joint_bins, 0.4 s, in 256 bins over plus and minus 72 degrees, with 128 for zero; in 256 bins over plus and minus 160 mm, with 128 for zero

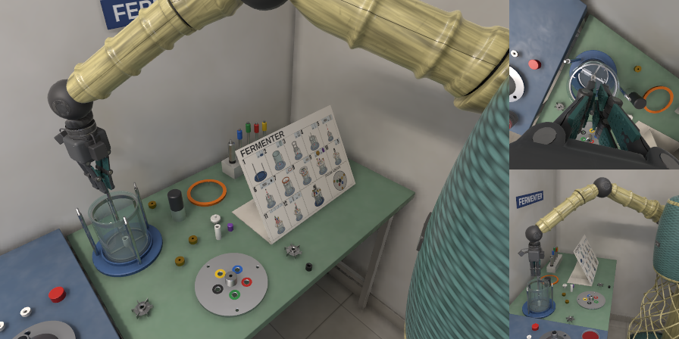R joints 114 -8 24 61 -23 -57 31, 921 67 249, 0 0 -100, -1 -100 0, 7. Torso joints 751. Base. Camera 208 408 784, 46 -66 -59, -83 -56 -2

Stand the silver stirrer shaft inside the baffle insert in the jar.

126 128 129 128 126 130 129 0 127 128 128 128
